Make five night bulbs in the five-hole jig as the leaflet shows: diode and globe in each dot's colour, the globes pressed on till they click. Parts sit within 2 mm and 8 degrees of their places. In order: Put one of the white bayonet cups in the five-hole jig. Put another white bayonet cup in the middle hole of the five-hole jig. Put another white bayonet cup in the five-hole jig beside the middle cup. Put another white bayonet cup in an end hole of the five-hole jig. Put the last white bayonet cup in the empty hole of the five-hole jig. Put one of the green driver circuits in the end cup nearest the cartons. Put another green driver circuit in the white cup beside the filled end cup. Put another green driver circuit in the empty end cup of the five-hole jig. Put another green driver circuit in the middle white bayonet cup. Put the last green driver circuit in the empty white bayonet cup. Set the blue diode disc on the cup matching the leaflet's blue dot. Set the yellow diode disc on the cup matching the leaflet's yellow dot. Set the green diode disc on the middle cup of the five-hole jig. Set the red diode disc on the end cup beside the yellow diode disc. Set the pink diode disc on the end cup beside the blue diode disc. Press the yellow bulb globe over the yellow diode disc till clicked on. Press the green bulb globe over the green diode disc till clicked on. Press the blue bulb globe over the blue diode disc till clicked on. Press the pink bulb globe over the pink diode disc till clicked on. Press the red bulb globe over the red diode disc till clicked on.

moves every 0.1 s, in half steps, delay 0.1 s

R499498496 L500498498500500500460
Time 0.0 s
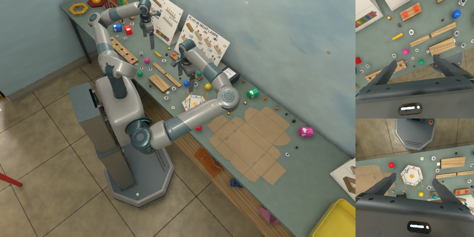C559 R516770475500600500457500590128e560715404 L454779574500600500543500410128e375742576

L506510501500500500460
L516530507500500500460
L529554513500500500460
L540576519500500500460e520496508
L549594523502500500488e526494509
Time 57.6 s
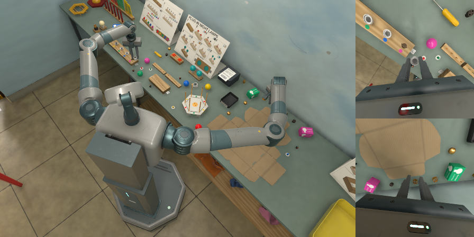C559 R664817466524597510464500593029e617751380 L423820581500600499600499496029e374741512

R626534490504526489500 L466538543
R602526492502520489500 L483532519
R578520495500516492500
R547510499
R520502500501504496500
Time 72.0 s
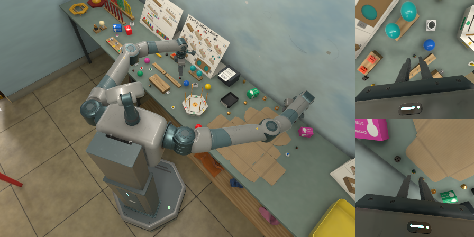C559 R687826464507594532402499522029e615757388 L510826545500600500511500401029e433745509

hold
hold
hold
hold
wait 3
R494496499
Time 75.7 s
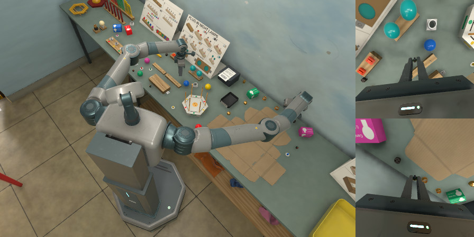C559 R688828464509594532404500528015e615758389 L510828545500600500510500400015e433746509

hold
hold
R487474498500496500500 L495482495
R475454499500490500500 L490470490
R443444499500472500500 L481462475
R410446497500454500500 L470464461
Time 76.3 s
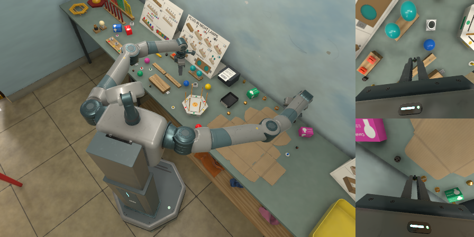C559 R687825464509594532404500526015e616756387 L510825545500600500510500400015e432745509

R383454496500442500500 L467472457
R371460496500436502500 L470482461
R369468497500434502500 L479492476
R375474498500436502500
R394480498500444502500 L495498495
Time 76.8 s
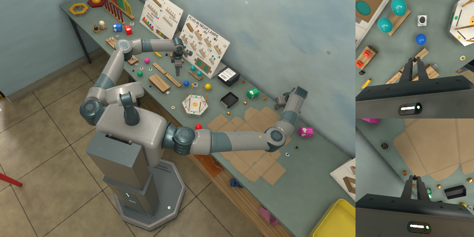C559 R664815464497594533401501487015e617753372 L504820537500600500510500400015e423740511

R414484498500456502500
R444490496500472502500
hold
hold
hold
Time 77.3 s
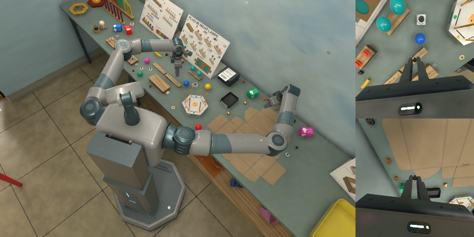C559 R649813463487594531409501459015e617753367 L504820537500600500510500400015e423740512

hold
hold
R498496500500500500500
hold
hold
hold
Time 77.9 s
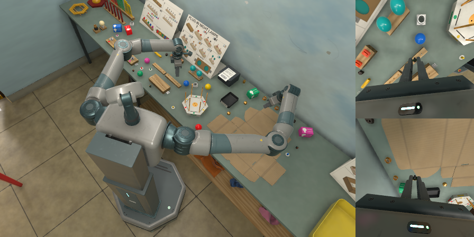C559 R648813463486594530409500459015e617753367 L504820537500600500510500400015e423740512

hold
B501503500
B503509500
R496496501 B506516500
B509522500
B511528501
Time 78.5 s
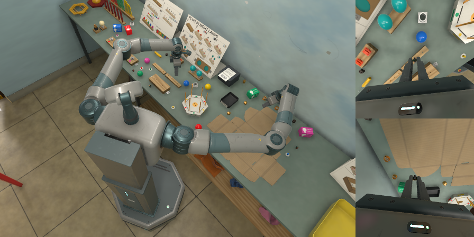C559 R646813465486594531409500459015e614753370 L501820539499600500510500400015e420740514

B513534501
B515539500
B516544500
B518549500
B520553500
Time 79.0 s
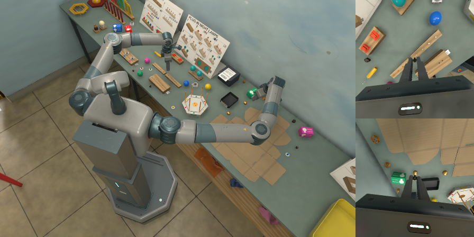C559 R630813480486594531409500458015e598753383 L485820553500600500510500400015e404740527

B522557501
B523561501
B524563500
R498496498 L498498498 B524565500
B524566501
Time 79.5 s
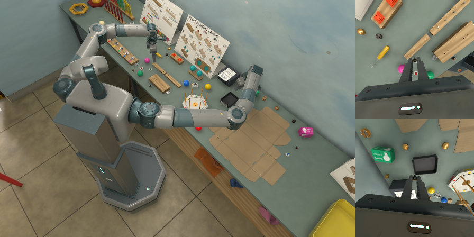C559 R600813504486594530409500458015e566753410 L455820577500600500510500401015e371740554

B525567501
B526567501
B526567500
B525566500
B524564501
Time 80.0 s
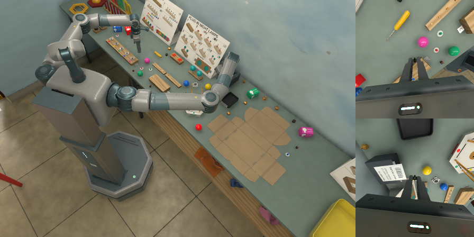C559 R573813527486594530409500458015e542753431 L428820600500600500510500401015e347740574

B523561501
B522558501
B521555500
B519552500
B517548500
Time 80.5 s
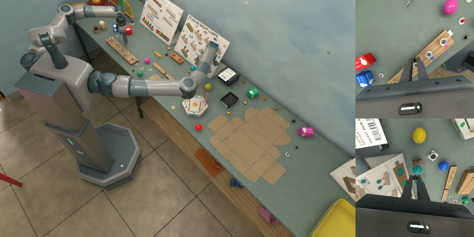C559 R545813550486594530409500458015e514753454 L400820623500600500510500401015e319740597

B516542501
B514536501
B512531500
B510526500
B507519500
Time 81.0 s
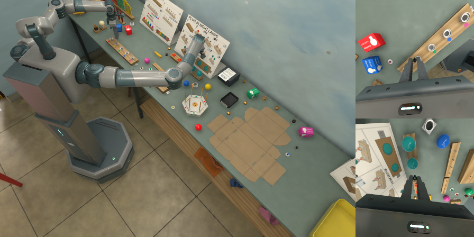C559 R526813565486594530409500458015e496753469 L381820638500600500511500401015e301740611

B505513500
B502507500
hold
hold
hold
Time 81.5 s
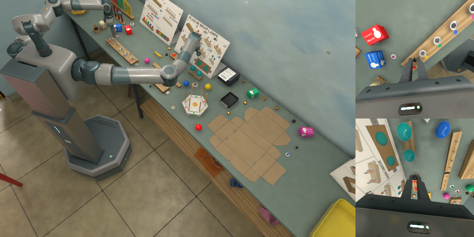C559 R521813570486594530409500458015e491753473 L376820642500600500511500401015e295740616

hold
hold
hold
hold
R494498499 L495498495
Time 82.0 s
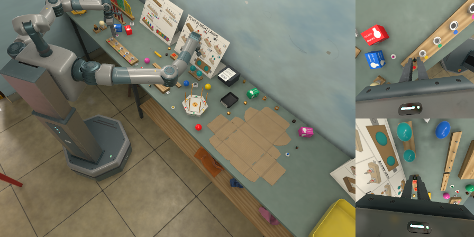C559 R521813570486594530409500458015e491753473 L376820642500600500511500401015e295740616

R476498511500494500500 L484496481
R450496524500486500500 L470492463
R420496540500476500500 L454490440
R396496551500468500500 L441490424500500500500
R376498563500462500500 L432492409e432480509
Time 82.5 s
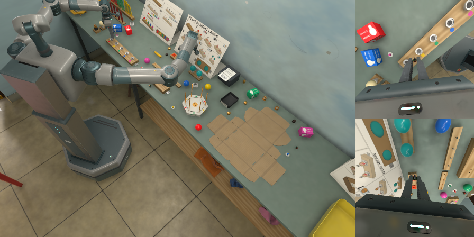C559 R515813573484594529412500452015e491753475 L372820637500600501511501401015e290739617

R361498570500458500500 L429496406e434480507
R353500573500454500500 L429500406e436482504
R349500574500454502500 L432506409
R350500576500454502500 L440506422
R350500576500454502500 L454506440
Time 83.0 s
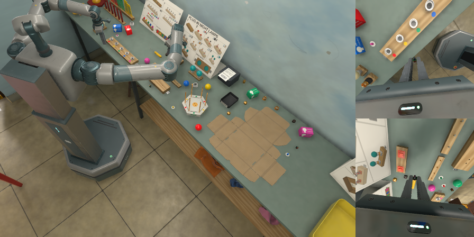C559 R486813587476594523431500427015e490756487 L358819617500600501511501401015e275734618

R351502573500454500500e475510611 L470504463
R351504573500454500500e469508612 L486502480
R351504573500454500500
R351506573500454500500
R351506573500454500500
